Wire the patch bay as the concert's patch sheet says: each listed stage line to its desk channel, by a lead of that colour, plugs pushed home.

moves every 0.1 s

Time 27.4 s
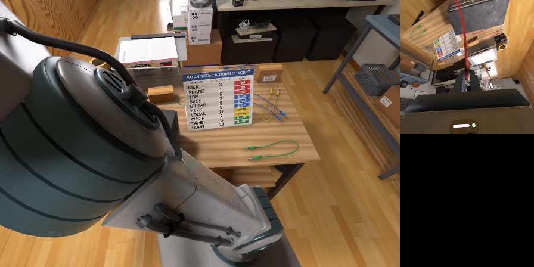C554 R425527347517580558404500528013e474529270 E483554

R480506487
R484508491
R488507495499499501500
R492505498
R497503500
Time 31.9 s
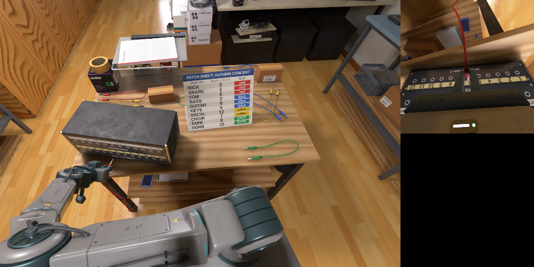C554 R398694347510579560401501516013e431593255 E483554

R502515508
R501509505500500501500
R500504502
hold
hold
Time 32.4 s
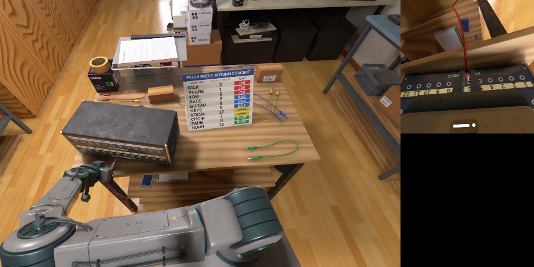C554 R399700350509579560401500515013e430596258 E483554

hold
hold
hold
hold
hold
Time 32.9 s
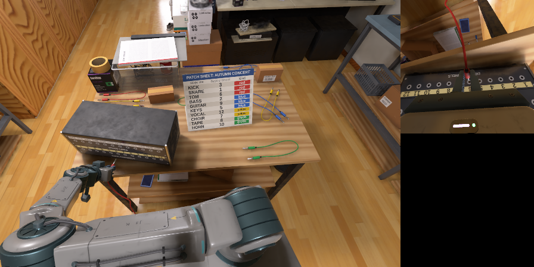C554 R399700350509579560401500515013e430596258 E483554

hold
hold
hold
hold
hold
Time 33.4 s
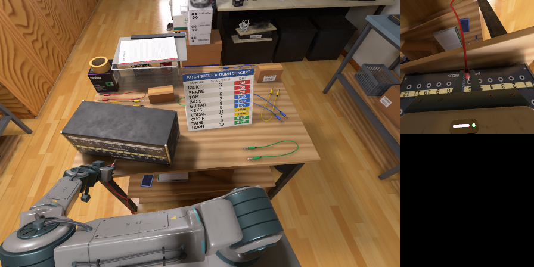C554 R399700350509579560401500515013e430596258 E483554

hold
R501500501
R501500504
R501500506
R500500506
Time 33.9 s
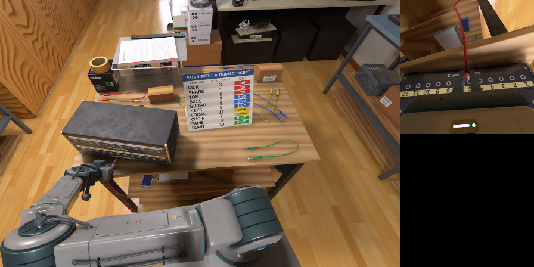C554 R399700351509579560401500515013e430596259 E483554

R500500506501500500500
R501500506
R501500506
R500500506
R500500506
